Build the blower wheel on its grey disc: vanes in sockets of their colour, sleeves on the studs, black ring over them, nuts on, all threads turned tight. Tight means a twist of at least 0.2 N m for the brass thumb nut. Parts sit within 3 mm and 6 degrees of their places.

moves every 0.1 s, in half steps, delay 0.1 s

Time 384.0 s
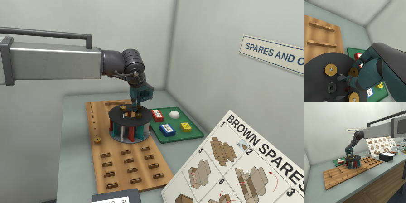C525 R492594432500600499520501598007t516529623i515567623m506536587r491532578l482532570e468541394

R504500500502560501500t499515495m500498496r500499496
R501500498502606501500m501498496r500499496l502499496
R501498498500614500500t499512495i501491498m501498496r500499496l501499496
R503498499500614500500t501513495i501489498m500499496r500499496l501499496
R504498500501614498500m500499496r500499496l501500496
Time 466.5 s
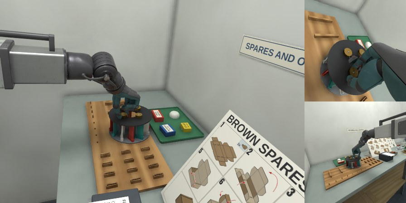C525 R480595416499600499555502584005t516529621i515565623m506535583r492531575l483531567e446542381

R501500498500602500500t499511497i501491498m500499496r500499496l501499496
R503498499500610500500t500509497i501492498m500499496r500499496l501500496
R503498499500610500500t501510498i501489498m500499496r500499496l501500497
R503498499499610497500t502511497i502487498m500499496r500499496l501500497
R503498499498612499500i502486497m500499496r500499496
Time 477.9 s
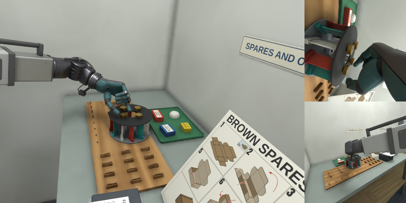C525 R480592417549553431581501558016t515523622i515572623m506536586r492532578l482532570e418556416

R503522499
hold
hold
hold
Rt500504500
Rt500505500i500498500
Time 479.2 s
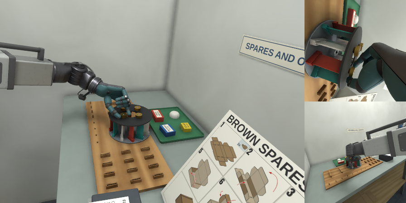C525 R480595416550553431580501560012t515527622i516570623m506536586r492532578l482532570e418559415

Rt500505499
Rt502519494i502486498m500499498r500499497l501500498
Rt500501500i500501501m500500501r499500500l500500501
Ri499501500m500500501l500500501
Rt501514495i501490498m500500499r500500499l501500500
Rt503532485i504471490m500498496r500499496l501499497
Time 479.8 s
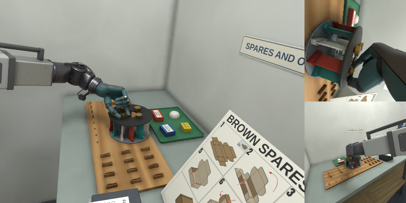C525 R480595416550553431580501559008t515529622i516568623m506536586r491531578l482532570e418559415

Rt506542475i507461481l502499496
Rt506541476i507462482m500498496r500499496l502499496
Rt506541476m500498496r500499496l502500496
Rm500498496r500499496l501500496
Rm500499496r500499496l501499496
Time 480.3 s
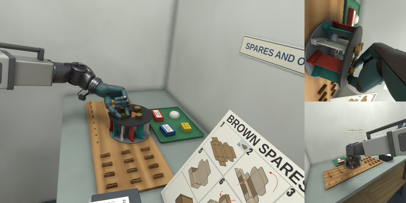C525 R480595416550553431580501559003t516531621i516564622m506534582r491530574l483531565e418559415

Rm501499496r500499496l501500496
R504500501502506501500i507462481m501499496r500499496
R505500504502516501500m500499496r500499496l500500498
R507500505500526500500m500499496r500500496l500500498
R507500503500530500500i507462482m500500496r500500496
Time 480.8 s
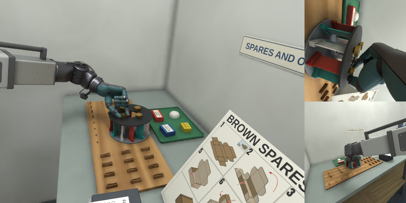C525 R480595416545553428585501553002t515531622i516564622m507532575r492529568l483530559e419559417

R506500502500530500500
R506500502500530500500i507463482m500501498r500500496
R507500503499530502500
R507500503499530502500
R506498502500524500500
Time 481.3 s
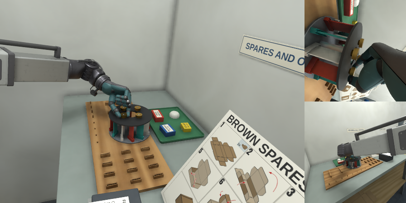C525 R480596417527553420595501532002t514531622i516564622m507532571r492529565l483530557e426560428

R504498501500514500500
hold
Rt509542474m500500499
hold
R504500500497506501500
R504500500499514502500
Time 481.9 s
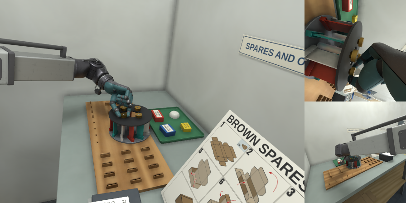C525 R480595417518553417598501522003t514531622i516564622m507533570r492529565l483530557e429560431

R504498500500516500500
R504498500500512500500
hold
hold
Rt507534484i505472489r500500499
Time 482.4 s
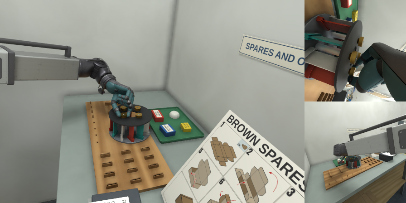C525 R481595417511553416599501514003t514530622i516563622m507533570r492529565l483530557e432560434

Rt502513496i501490497l500501500
Rt500499500i500501500r499500500l500500499
Rr499500500l500499500
Rt500500499i500501500r501500500l500500501
Ri500501500r501500500
Rt500498499i500503500
Rt500497499i500504500
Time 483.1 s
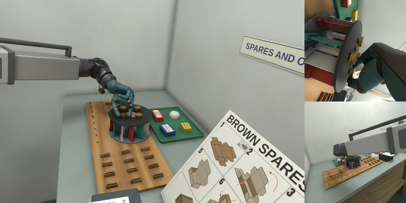C525 R481595417511553416599501513007t514527622i516566622m507533570r493529565l483531557e432560435

Ri500502500
Rt501498500i500503500m500500503r499500503l500500504
Rt501497501i499503501m499501510r499499505
Rt501499501i499503501m500501507r499502509l500501509
Rm499503510l500501505
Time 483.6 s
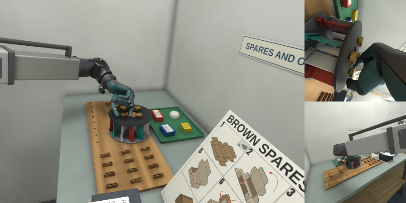C525 R481595417511553416599501513013t514524621i516571622m507533574r492528568l482531560e432560435

R502498501500498500500m500502507r500501504l500500506
R503486499500496500500i500499500m499502507r500501503l500500505
R504474500500490500500i500498500m500501503r500501503
R508476507500480500500t500501500m500501503
R510486517500468500500l500501502
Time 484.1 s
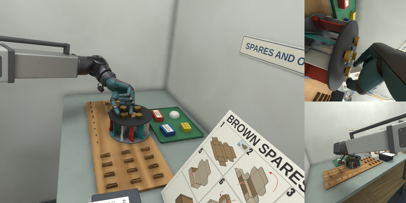C525 R481592417515553416598501518015t515523622i515571623m506536585r492531577l482531569e431557434

R512494520500464500500
R512496520500462500500
R512498518502462501500l500501501
R513500516502462501500
R513500516500462500500
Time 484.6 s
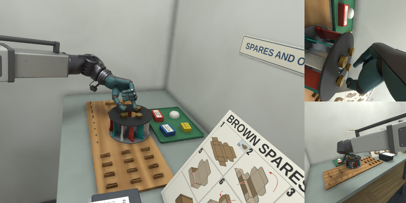C525 R485590423541553426587501549014t515524622i515571623m506536587r491531578l482532570e426555427

R511500515501462498500
R511500515503462499500
R513500516502464501500
R515502517499464502500
R515502517500462500500
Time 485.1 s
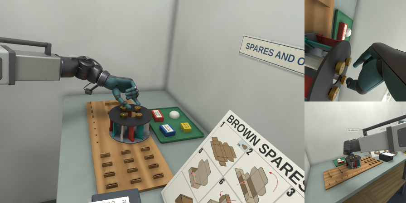C525 R489590428563553443567501575014t515524622i515571623m506536587r491531578l482532570e423555418

R513502516502464501500
R514502514502470501500
R510502508500482500500
hold
hold
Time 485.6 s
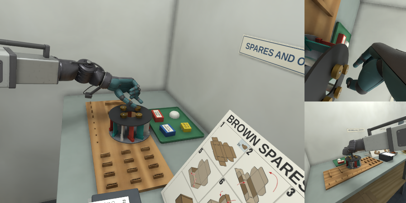C525 R491591432575553460547501589014t515524622i515571623m506536587r491531578l482532570e425555410

hold
R503510499
R503520499
R500522500
R500520500
R503514499
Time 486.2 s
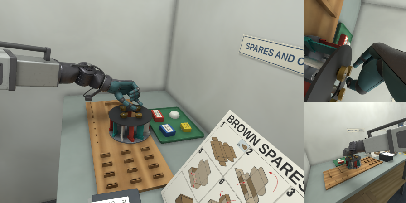C525 R491594432575553460547501588014t515524622i515571623m506536587r491531578l482532570e425558410

R503506499
hold
Rt500502500i500497500
Rt500505500i500493500
Rt500505500
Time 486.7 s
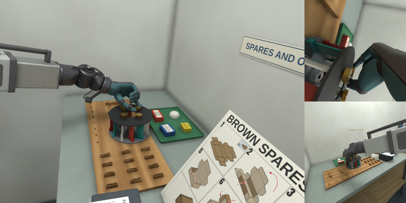C525 R491595432575553460547501588012t515525622i515569623m506536587r491531578l482532570e425559410

Rt500505500i501495499
Rt500501500i500499500
Rt502516494i503482496m500499498r500500498l501500499
Rt504532485i506466488m500498496r500499496l501499496
Rt506541476i509455478m500498496r500499496l502499496
Rm500498496r500499496l502499496
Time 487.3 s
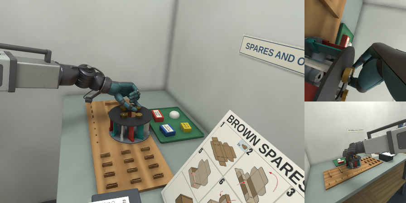C525 R492595432575553460547501588004t515530622i516564622m506535585r492531576l482532569e425559410

Rt506542475i509456476m500498496r500499496l502500496
Rt506541476m500498496r500499496l501500496
Rm500499496r500499496l501499496
Ri509455476m500499496r500499496l501499496
R503500499500502500500m500499496r500499496
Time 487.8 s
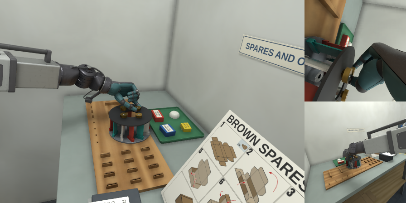C525 R491595432575553460547501588002t515531622i516564622m506532579r492529571l483531562e425559410

R502500501500512500500m500499496r500499496l500500498
R503500503500522500500m500500496r500500496
R503500503500526500500
R503500503500526500500m500500497r500500497l500501499
R504500501500528500500
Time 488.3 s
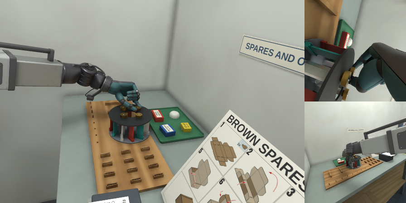C525 R492595432569553451557501582002t515531622i516564622m507532573r492529566l483530558e426559416

R503500503500528500500m500501498r500500497
R505500504500528500500
R506500502500528500500
R504500501500528500500
R504500501500526500500
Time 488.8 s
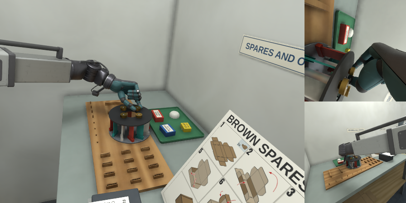C525 R492595433555553436576500565002t514531622i516564622m507533571r492528564l483531557e428560427

R504500501499516502500
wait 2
Rt506533484i506465485m500500499
Rt502512496i502487497m500500499r500500499
Rt500499500i500501500m500500501r500501500
Rm500500501r499500500
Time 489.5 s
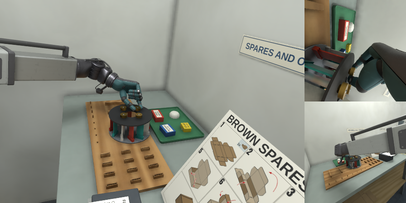C525 R492595433547553430583501556003t514530622i516564622m507533570r492528564l483531557e430560432

Ri500501500r500499500
Rt500500499r500500499
Rt500498499i500502500r500500499
Rt501494499i500507500m500501503r500500503l500500504
Rt501494500i499508500m500501510
Rt501497500i499505500m500501507r499502508l500500509
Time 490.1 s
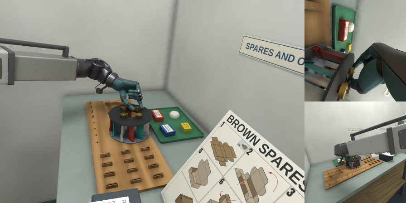C525 R492595433547553429583501556010t514526621i516569623m507533572r492528565l483531557e431560433

Ri500501500m500500508r499501506l500500505
Rt501501501i500498500m500501506l500501507
Rt501501501r500501503l500501506
Ri499498500m500501503r500501503
Rt501501500m499501502r500501503l500501502
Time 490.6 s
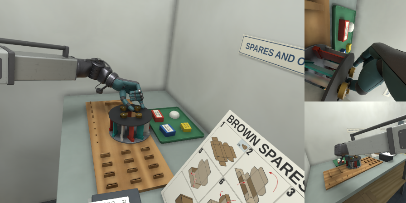C525 R492595433547553429583501556015t515523622i515572623m507534584r492530575l482531567e431560433

R501500498500498500500i500499500m499501502r500501502l500501502
R501500496500486500500m500501502
R500500496500472500500m500501501
R498500493500464500500m500501501
R496500494501462498500
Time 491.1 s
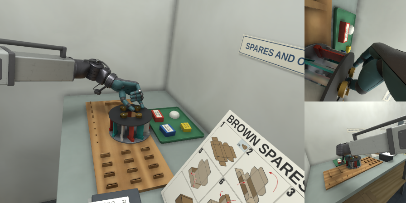C525 R492595433553553434577501564014t515524622i515571623m506535586r492531578l482532570e429560428

R496500494502462501500
R498500493502464501500
R500500494500464500500
R500502494500464500500
R498502493502462501500
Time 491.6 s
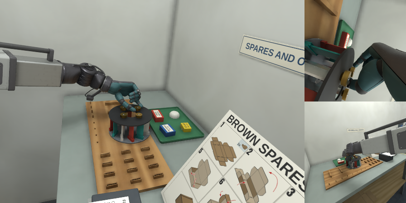C525 R491595432572553455552501585014t515524622i515571623m506536587r492531578l482532570e425559413

R500500494502466501500
R501498496500478500500
hold
hold
Rt500502500
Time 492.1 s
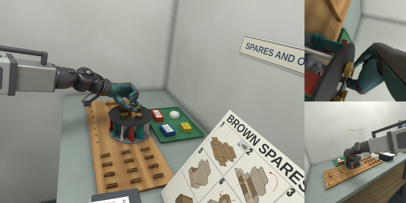C525 R491595432580553473531501595014t515524622i515571623m506536587r492531578l482532570e426559403

Rt500505500i500497500
hold
Rt500505500i500497500
Rt500504500i500497500
Rt500499500i500497500
Ri500496500
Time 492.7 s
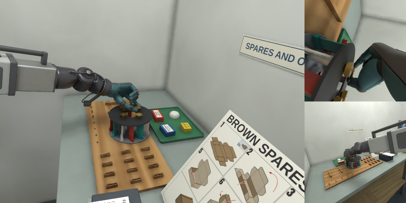C525 R491595432580553473531501595008t515529622i515568623m506536587r492531578l482532570e426559403

Rt500509497i501492499m500500499r500500499
Rt503527490i504475493m500499496r500499496l501500498
Rt505540479i507461483m500498496l502499496
Rt506542475i509457478m500498496r500499496
Rt506543475i509456477m500498496r500499496l502499496
Rm501498496r500499496l501499496
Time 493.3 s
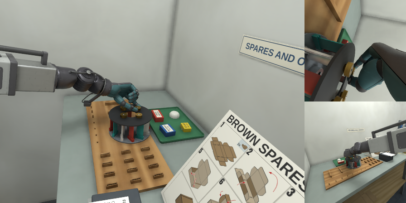C525 R491595432580553473531501595003t516531622i515564622m506534582r492530575l483531566e426559403

Rm501499496r500499496l501499496
Rm500499496r500499496l501499496
Rm500499496r500499496l501500497
R502502501500512500500m500499496r500499496
R503502503500524500500m500499496r500499496l500501498
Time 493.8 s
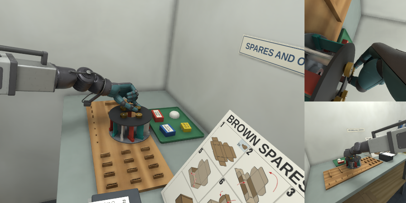C525 R491595432580553472532501595002t516532622i515565623m507532576r492529569l484530560e426559403

R503500503502530501500
R505500504500530500500m500500497r500500496l500501498
R505500504500530500500
R504498501500532500500
R504500501500532500500t509544473i509457478m500501498r500501498
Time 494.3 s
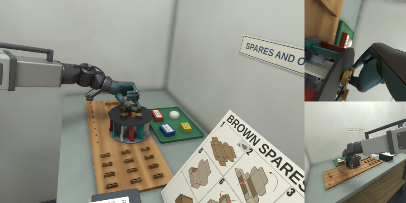C525 R491595433571553455553500585002t514531622i516564622m507532572r492528565l483531557e426559413

R504500501498530499500
R502498501498520499500
hold
hold
Rt507535483i506466486
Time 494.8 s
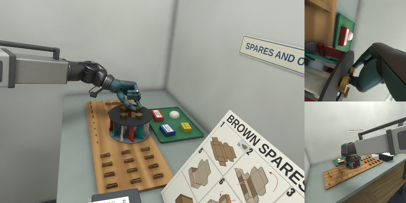C525 R492595433562553442568500573003t514531622i516564622m507533570r492529564l483531556e427560422

Rt502513496i502488497
Rt500499500i500501500r500499500
Rr500499500
Ri499500500r500500499
R503500499t500500499i499500500r500501500
Rt500497500i500502500
Rt500493499i500506500m500500504r500500503l500499503
Rt501493500i500508500m500501506r499499505l499500505
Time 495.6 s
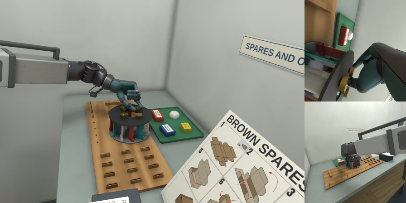C525 R491595433561553441569500572007t513528622i515568623m507533570r493529565l483531557e427559423

Rt502497500i500505500m500502511r499501510l499501510
Rt501500500m500501505r499502508
Rt501502500i500499500m499500507l500501503
Ri499498500m499501506r500501503l500501502
Rt500501500i499497500r500501502l500501504
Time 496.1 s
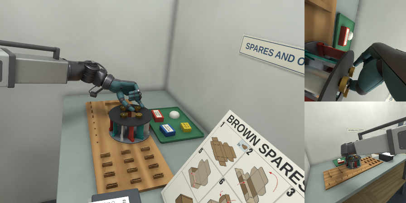C525 R491595433561553441569500572016t515523622i515574623m507534580r492530575l482532566e427559423

Ri500498500r500501502
Rm500502502l500500503
hold
R503498499m500501501
R501484498500498500500
R495472496502494501500
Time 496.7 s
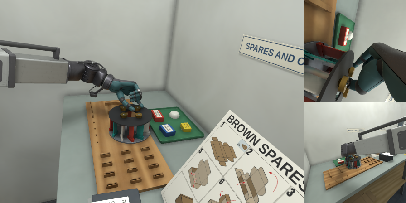C525 R492595433561553441569501572015t515524622i515571623m506537587r492532578l482532570e427559423

R475474492502484501500
R456486487500474500500
R446494485500468500500
R449498486500470500500
R461500489500478500500
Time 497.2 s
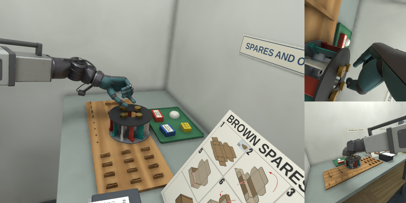C525 R482590431572553455553500585015t515524622i515571623m506537587r492532578l482532570e418555413

R475504492499486502500
R489504496
R498502499500498500500
hold
hold
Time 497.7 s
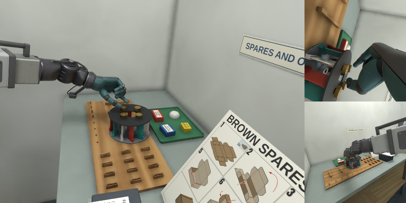C525 R477591430575553461546500589015t515524622i515571623m506537587r492532578l482532570e412555406

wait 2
R501510498
R501520498
R502524501
R502522501
hold
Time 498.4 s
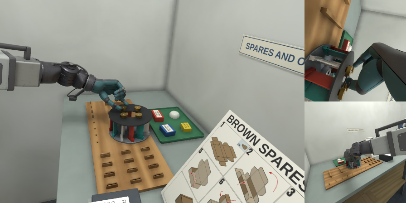C525 R477593430575553461546500589015t515524622i515571623m506537587r492532578l482532570e412558406

R503504499
hold
Rt500504500i500493499
Rt500505500i500491499
Rt500505500i500494499
Rt500505500i500502500
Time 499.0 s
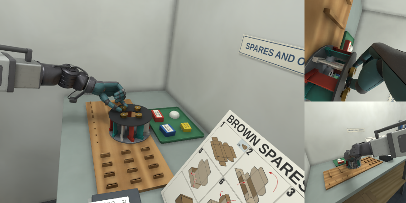C525 R477595430575553461546500589010t515527622i515566623m506537587r492532578l482532570e412559406

Rt500501500i500501500
Rt502516494i503483496m500499498r500499498l501500499
Rt504532485i506466488m500498496r500499496l501499496
Rt506541476i509456479m500498496
Rm500498496r500499496l502499496
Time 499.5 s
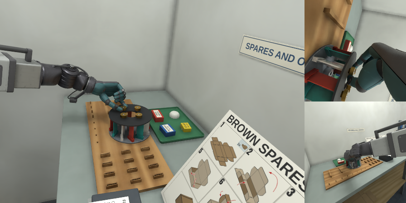C525 R478595430575553461546500589004t516531621i515565622m506535584r492531576l482532568e412559406

Rm500498496r500499496l502500496
Rm501499496r500499496l501500496
Rm501499496r500499496l501499496
R502502501m500499496r500499496l500499496
R502502501500508500500i509456478m500499496r500499496
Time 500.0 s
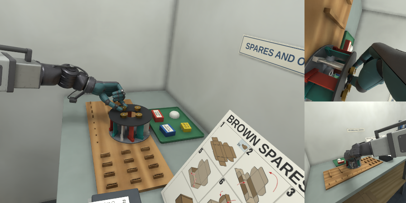C525 R477595430575553461546500589002t516532621i515565623m507533578r492529571l484530561e412559406

R503500503500520500500t505538477m500499496r500499496l500500498
R505500504500528500500m500499496r500499496l500501498
R505500504500530500500
R505500504500532500500m500500497r500500497
R505500504499532502500
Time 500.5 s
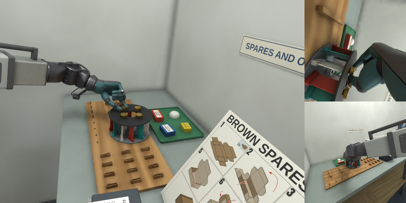C525 R477595430566553447562500578001t514532621i515565623m507532573r492528566l483531557e413559414

R505500504499532502500
R506500502500532500500
R506500502500534500500t508539477m500500499r500501498
R506500502499534502500
R506500502499526502500
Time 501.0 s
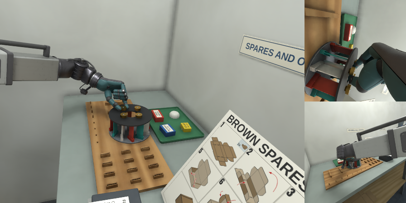C525 R478595431548553431582500557002t514531622i516565623m507532571r492529565l483531557e416559427

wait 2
Rt509540475i509458479
hold
Rt504523491i503477493
Rt500500501i501500500r500499500
Rt500499500i500501500r500499500
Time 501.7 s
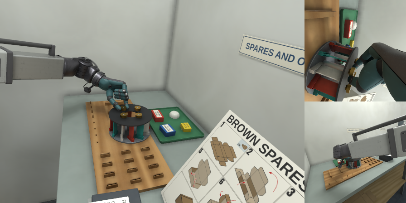C525 R478595431543553427586500551003t513530622i515564622m507532570r492529564l483531557e419559432

Rr500500499
R501500496500502500500t500500499i501500500r500501500
Ri501500500
R503500499t501496499i500504500m500500501
Rt501494500i499507500m500500506r499500503l500500502
Ri499508500m500502510l500500508
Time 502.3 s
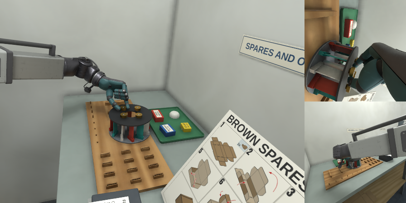C525 R478595431542553427587501550007t513528622i516568623m507532571r493529565l483531557e419560432

Rt501498500i499504500m500502507r499501509l500499508
Rt501500500i499500500l500501508
Ri500497500m499501503r500502506l500501505
Ri500497500r500501503l500502505
Ri500497500m500501503r500501503l500501502
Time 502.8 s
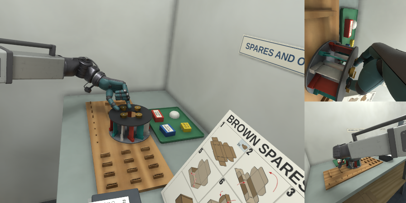C525 R478595431542553426587501550015t515523622i515574623m507534580r492530575l482531566e419560432

Rm500501503l500501502
R503492497500498500500m500501503l500500502
R504476495500494500500m500501503l500500502
R511472489500484500500m500501503
R521480480500474500500
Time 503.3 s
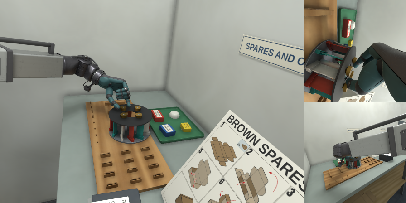C525 R478592430545553428585500553015t515523622i515571623m507536585r492531578l482532570e419558431

R528492472500466500500
R529498471502462501500
R529500471502462501500
R529500471500464500500
R531500471500464500500
